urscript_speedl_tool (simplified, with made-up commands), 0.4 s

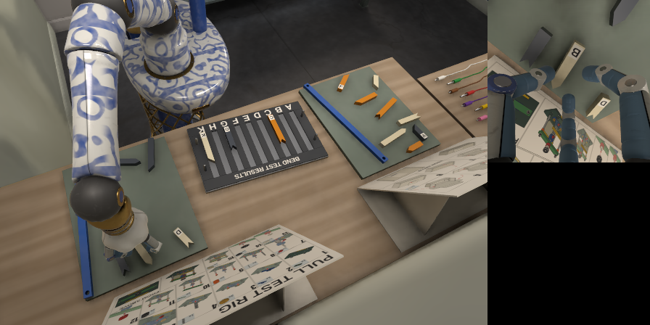R -220 687 181, -2 100 -2, 74 3 67, 37, tips 0 -27 146, 23 13 146, -23 13 147. Base. Camera 751, 2 87 50, 100 -3 0

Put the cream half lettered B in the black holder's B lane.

speedl(in_tool([0.002, 0.000, 0.070, 0.00, 0.00, -0.02]), a=5)
rq_move(188)
set_thumb([0.000, 0.000, 0.000])
set_index([0.000, 0.000, 0.000])
set_middle([0.000, 0.000, 0.000])
set_base([0.000, 0.000, 0.000])
